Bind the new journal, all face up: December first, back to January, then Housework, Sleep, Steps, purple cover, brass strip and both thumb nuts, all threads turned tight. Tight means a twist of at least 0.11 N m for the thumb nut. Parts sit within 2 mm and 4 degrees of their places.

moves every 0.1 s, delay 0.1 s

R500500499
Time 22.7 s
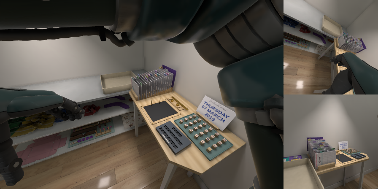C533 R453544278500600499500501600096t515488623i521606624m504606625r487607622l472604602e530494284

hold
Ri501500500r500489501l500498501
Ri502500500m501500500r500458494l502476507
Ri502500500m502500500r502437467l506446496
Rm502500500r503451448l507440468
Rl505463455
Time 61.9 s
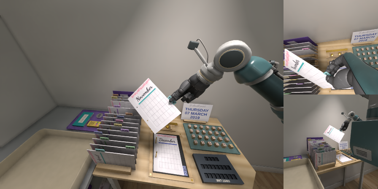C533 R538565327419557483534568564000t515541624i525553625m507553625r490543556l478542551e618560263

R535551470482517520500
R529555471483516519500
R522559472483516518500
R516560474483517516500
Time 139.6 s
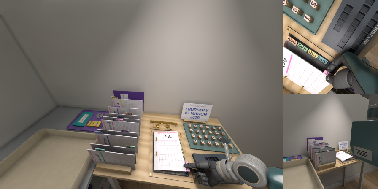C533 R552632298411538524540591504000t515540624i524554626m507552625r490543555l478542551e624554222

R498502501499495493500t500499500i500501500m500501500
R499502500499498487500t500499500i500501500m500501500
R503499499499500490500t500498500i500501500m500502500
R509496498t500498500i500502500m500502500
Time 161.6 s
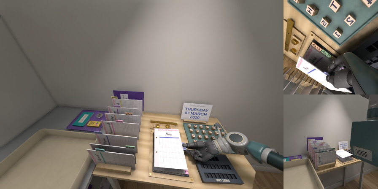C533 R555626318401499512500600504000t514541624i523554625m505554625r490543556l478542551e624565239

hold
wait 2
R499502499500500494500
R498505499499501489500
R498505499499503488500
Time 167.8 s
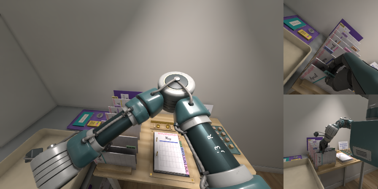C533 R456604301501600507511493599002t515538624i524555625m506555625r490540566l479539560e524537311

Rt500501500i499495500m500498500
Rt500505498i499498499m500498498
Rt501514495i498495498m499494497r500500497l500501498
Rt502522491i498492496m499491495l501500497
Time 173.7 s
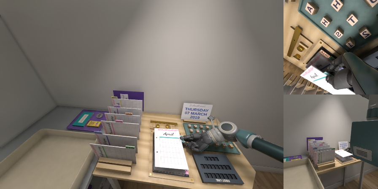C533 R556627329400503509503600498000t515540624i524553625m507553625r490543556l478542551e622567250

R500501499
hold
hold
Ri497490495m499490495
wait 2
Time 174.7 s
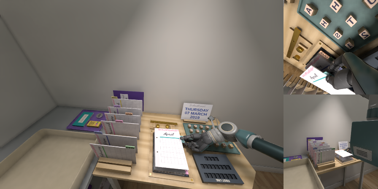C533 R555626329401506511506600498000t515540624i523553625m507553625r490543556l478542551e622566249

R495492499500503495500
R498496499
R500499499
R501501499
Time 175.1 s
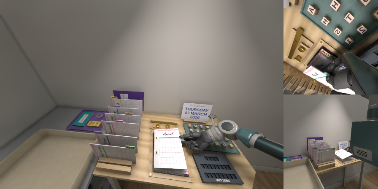C533 R555625329401510513510599498000t515540624i523553624m507553625r490543556l478542551e623565247

R502501499i498491496
hold
hold
hold
R500503499500500497500
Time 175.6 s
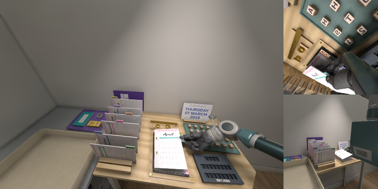C533 R555625329401510513510600498000t515540624i523553624m507553625r490543556l478542551e623565247

R499506499499500494500
R498506499498498488500
R498505500498496482500
R497504501498496477500
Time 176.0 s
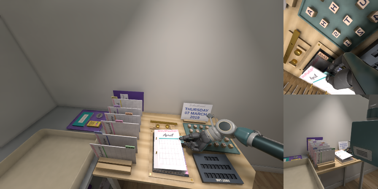C533 R555628329404526510526596496000t515540624i523553624m507553625r490543556l478542551e622565250

R497503500498497477500
R497502500499498485500m498488493
hold
R499500499500500499500
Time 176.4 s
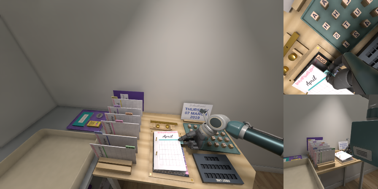C533 R555630329412547506547588496000t515541624i523554625m508553625r490543556l478542551e621564254

hold
hold
R500500498501503505500t501515494i499492497m498491495
R501501497501506509500t500505498i500497499m499497498
R501502498500505503500t500499500i500501500m500501500
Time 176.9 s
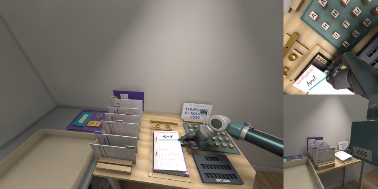C533 R555630329409541510541591495000t515541624i524554625m508554625r490543556l478542551e622564251

R501501499500502495500t500499500i499501500m500501500
R504500499500500494500t500499500i499502500m500502500
R509498498t500498500i500502500
R515496497t500495500i500506500m500506500r500499501l500499501
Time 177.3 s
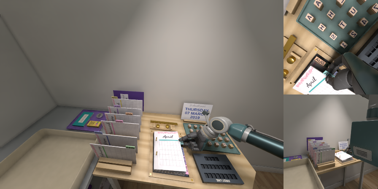C533 R557631328412545512545589494004t515538624i523557625m508557626r490543556l478542551e622564251

R517494496t500495500m499506500r500499502l500500503
R512488497t500496500i501504500m499504499r500498506l500499504
R504481500500499499500i501500500r500499504l501498506
R493476505503493495500m499500500r501497504l501498504
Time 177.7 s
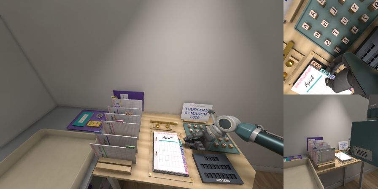C533 R563626328412546511545589494014t515533624i524562625m507562625r490541561l478540556e623563247

R482473512507486491500t500502500i500498500m499498500r500499505l501499504
R467471520509481489500i500499500m499499500e491493536
R455470526510480488500t501509498i499496499m499496499r500501501l501500500e485491548
R449468528510481488500t501500500i500499500m500499500r500500501l501500500e479489552
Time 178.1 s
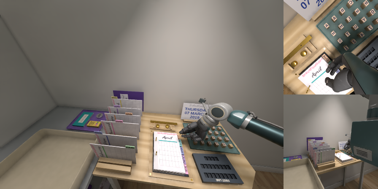C533 R551615335419558497557581517008t515536624i524559625m506560625r490540565l479539559e619560261

R448467526509482488500t501507498i499496499m500496499r500500499l500500499e475485551
R449464523509483488500t499497502i500500501m500499501r500500501l500500501
R449463521509483489500t500503499i500499499m500499499l500499500
R450461520510482489500t499496501i501501501m500501501l500500501
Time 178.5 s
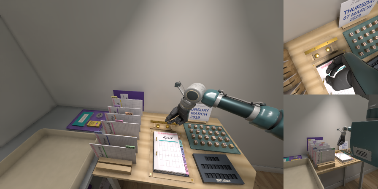C533 R531601345432572486562566542004t515538624i523557625m506558625r490540565l479539559e607553282

R450460520510482489500
R451460520510482488500e456473536
R450461521511481488500e452471532
R449465523511481488500e449473528
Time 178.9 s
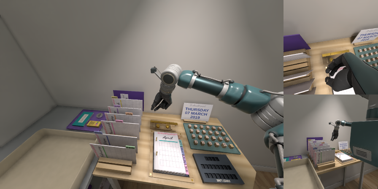C533 R511585354451585481557548567008t515536624i524558626m506559626r490540566l478539560e588541298

R447470525511481487500e444478526
R445478527512480487500e440481523
R444485528512480487500e438486519
R444495529512481487500e438493515
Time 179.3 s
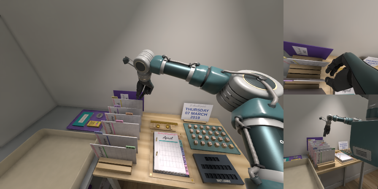C533 R489576366473595484541526588008t515536624i524558626m506559626r490540566l478539560e563533307

R444502529512482487500e436499512
R448508524511483488500e441503508
R454512518510485489500
R463512512508487491500
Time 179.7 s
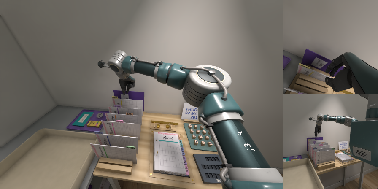C533 R469578377494600494520507598008t515536624i524558626m506559626r490540566l478539560e539533311

R473511507506490494500
R486507503504495497500
R496503500502498499500
hold
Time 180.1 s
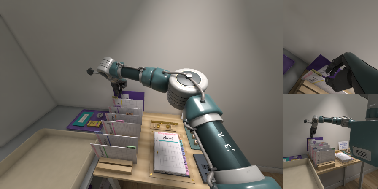C533 R461581379501600500510500599008t515536624i524558626m506559626r490540566l478539560e531535311

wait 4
R500500499
hold
hold
hold
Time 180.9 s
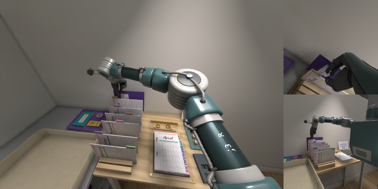C533 R462581379500600500510500599008t515536624i524558626m506559626r490540566l478539560e532535311

R489503499e489512502
R480508500e480520502
R478515500
R484517500
R492515499
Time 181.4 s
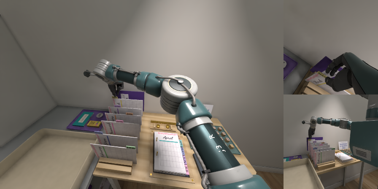C533 R454587379500600500510500599008t515536624i524558626m506559626r490540566l478539560e524542312

R498512499
R501507499
R501503499
hold
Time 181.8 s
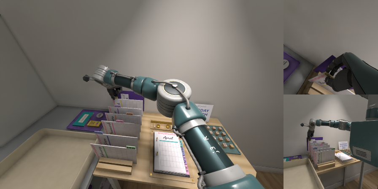C533 R454590380500600500510500599008t515536624i524558626m506559626r490540566l478539560e524544312

hold
Rt500502501i500496500m500497500
Rt500504501i500494500m500495500
Rt500505500i500493500m500495500
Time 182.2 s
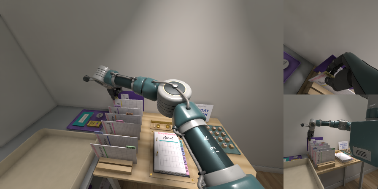C533 R454590380500600500510500599002t515538625i524554626m506555626r490540566l478539560e524544312

Rt500506499m500494499
Rt501510497i498495498m500497498r500500499l500500499
Rt502519493i497491496m500494496r500500497l501500497
Rt503525489i497489494m499492494
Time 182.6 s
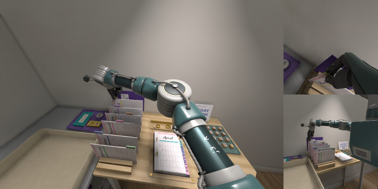C533 R454590380500600500510500599000t515540625i524553626m506553625r490540565l479539559e524544312

Rm499491495r500500497l501501497
Ri496487494m499490495r500500497
Rr500500497l500500498
Ri496486495m499489495r500500497l500500498
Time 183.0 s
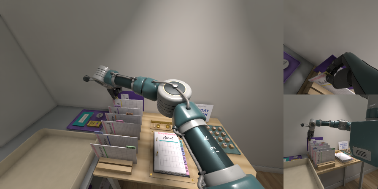C533 R454590380500600500510500599000t515541624i523554626m506554625r490540561l479540556e524544312

R500497499
R500485499r500501497l500501498
R500470498
R505454497
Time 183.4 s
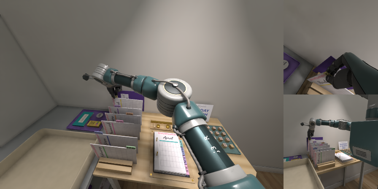C533 R454584380500600500511500599000t515540624i523553626m506553625r490541558l478541553e524541311

R511445497r499501499l500501498
R517439497e506470491
R521439496e507469491
R522438496r500501499e506472489
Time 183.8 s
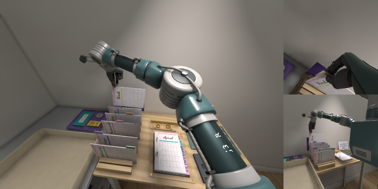C533 R460560379500600500510500599000t514540624i523552626m506553625r490542557l478542551e526529308

R525441496499502501500e505475489
R534455492491508508500
R546471488484514515500
R557487486481516517500
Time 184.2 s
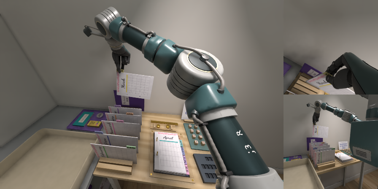C533 R474541376489599489520513597000t514540624i523552626m506553625r490542556l478542551e534521306

R563498483483515516500e560507503
R565507480484515514500e566514501
R564511479484515513500e565519496
R561516479484515513500e561523493
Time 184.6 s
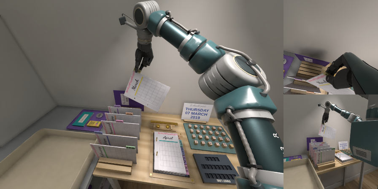C533 R499541368463589472535541585000t514540624i523552626m506553625r490542556l478542551e560526306

R559521479484515513500e559527489
R558527478483516513500e558531484
R556531478483517514500
R553537478483517514500
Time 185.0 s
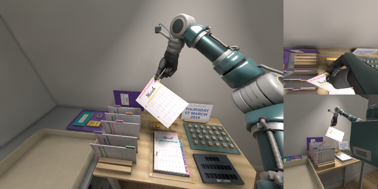C533 R523551359439572465541566563000t514540624i523552626m506554625r490542556l478542551e585538299

R549542478483517514500
R544548478484518514500i498489495r500501500
R539551478484518514500
R535554478485517513500e536533460
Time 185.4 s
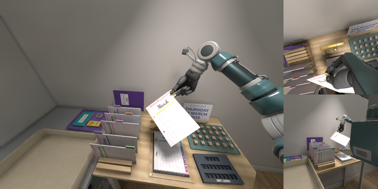C533 R542569350418549470538586535000t514540624i524551625m506554626r490543556l478542551e604555285

R531556479486517513500e531526458
R526558479486517513500t505524490i497491496m499488493
R523559480486517513500
R516556483487517512500
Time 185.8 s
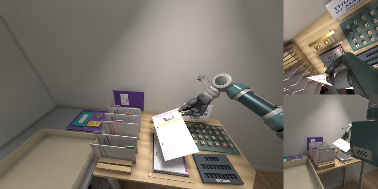C533 R553593343405526485525596507000t514540624i524551625m507554625r490543556l478542551e616566267

R510549487489516511500
R503538491491513510500
R500528494493510508500
R499515497496506504500
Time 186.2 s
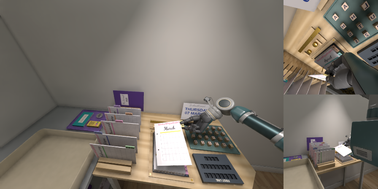C533 R556610339401510502510599490000t514540624i524550625m507554625r490543556l478542551e619571259

hold
hold
Rt506525490i497492497m498487494
hold
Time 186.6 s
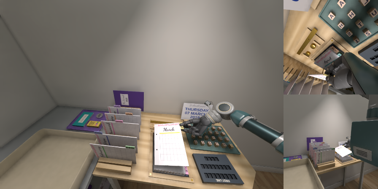C533 R556611339401510504509599489000t514540625i524551625m507554625r490543556l478542551e619571258

hold
R498499499
R497498499
hold
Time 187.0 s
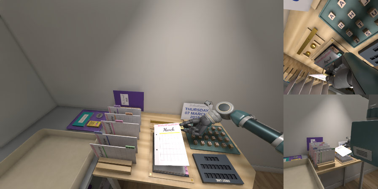C533 R555611339401510504509599489000t514540625i523551626m507554625r490543556l478542551e619571259

hold
hold
R500509499497501503500
R501519499495501506500
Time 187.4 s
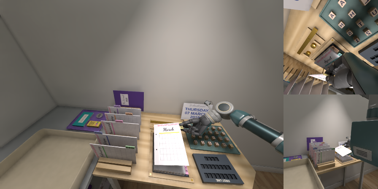C533 R555613339400507504507599486000t514540625i523551626m507554625r490543556l478542551e619571259

R502524499494501507500
R502523499495501506500
R502521499499501504500
R502518498503501502500t507524490m498486493
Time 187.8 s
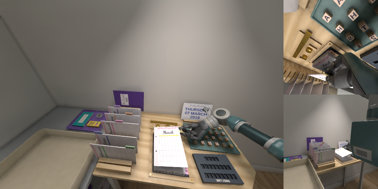C533 R556622339400500505499598481000t514540625i523551626m507554625r490543556l478542551e617576261

R502511498503501501500
R502505498
R502502499
R502502499
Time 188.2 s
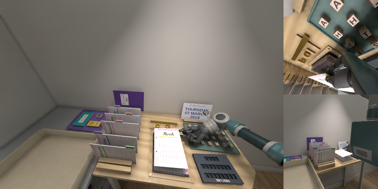C533 R558625339400499506498599484000t515540625i524552626m507554625r490543556l478542551e617577260

hold
hold
hold
R500502499500500496500
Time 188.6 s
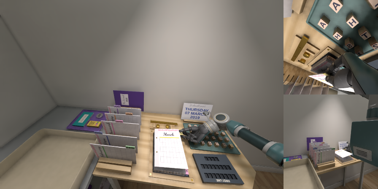C533 R558626339400499506498599484000t515540625i524552626m507554625r490543556l478542551e617577260

R499504499499501491500
R499504499498502486500e502489500
R498503499498504483500
R498503499498504484500
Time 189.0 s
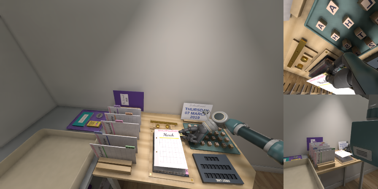C533 R558628339403520510518597481000t515540625i524552626m507553625r490543556l478542551e618573260

R498503498498504487500
R498502499498502493500
R499501499499501497500
hold
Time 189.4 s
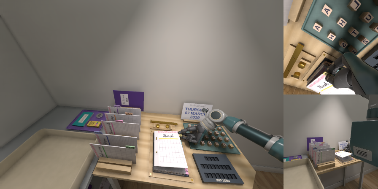C533 R558630339405529511526594479000t516540625i524553626m507553625r490543556l478542551e618572260

R499499499
R499498499501500500500
R499498499503500499500
R499497498506500498500
R499497498508500499500
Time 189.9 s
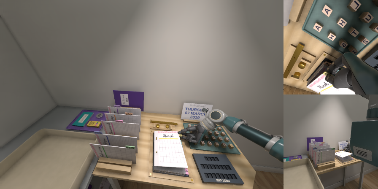C533 R558630339405530512527594482000t516540625i524553626m507553625r490543556l478542551e619572258

R499498498508500500500
R499500499506500500500
R499500499504500499500t504523490i497488495m498488493
R499500499
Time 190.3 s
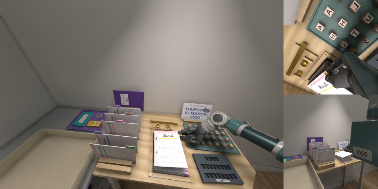C533 R557629339405529515528596491000t516541625i524553626m507553625r490543556l478542551e620571256

Rm499489494
Rt504523490m500491495
hold
Rt503518493i498491496m500492496
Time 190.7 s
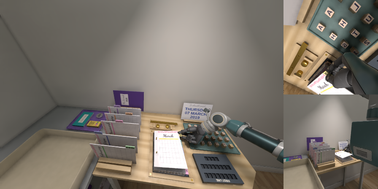C533 R557629339406529515528596492000t516541625i524554626m505553625r490543556l478542551e620571256

Rt501506498i499497499m501497499
Rt500499500i500501500m501500500
Rt500498500m500501500
Rt500498500i500502500m499501499
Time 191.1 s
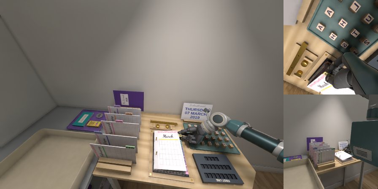C533 R557629339406529515528596492001t515538625i524555626m506555626r490543556l478542551e620571256

Rt500498500i500503500m499501499
Rt500495500i500506500m500505500r500499501l500499501
Rt500494500i500506500m501508500r500500503l500500503
Ri500504499m501508499r500499504l501498505
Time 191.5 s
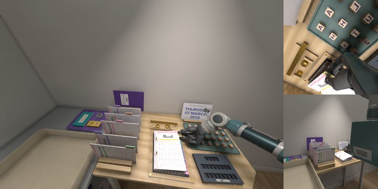C533 R557629339406529515528596492011t515534625i524560626m505561626r490542557l478541552e620571256

Rm501505499l500499503
Rm501500500r500497504l501498504
Rm500497501r500498504l501499504
R499500499499500500500i500499500l501499503
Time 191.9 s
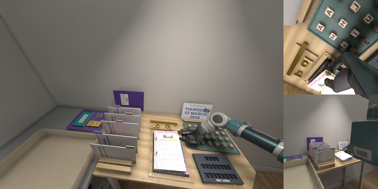C533 R557629339406529515528596492016t515532625i524562625m506563626r490540563l479539558e620571256

R499501500495498500500m500498500r500500502l500500502
R500502501490495500500t500501500r500500502
R504500500490495500500
R509498499493497500500
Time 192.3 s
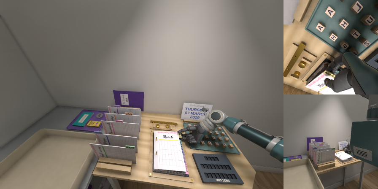C533 R558630339405530507529594483014t515532625i524561625m506562626r490540566l478539560e618572260

R513497497
R514496497
R511489497
R504481497500499499500
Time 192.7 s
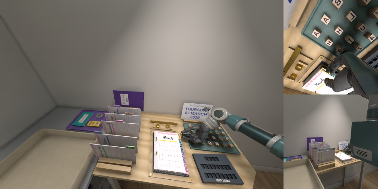C533 R564627338405530506529594481014t515533625i524561625m506562625r490540566l478539560e618572259

R491474494502493493500
R478471489505487487500t500502500i500498500m500498500
R463471486507481483500t500506498i500498499m500498499
R453473484509476481500t500501500i500498500m500498500
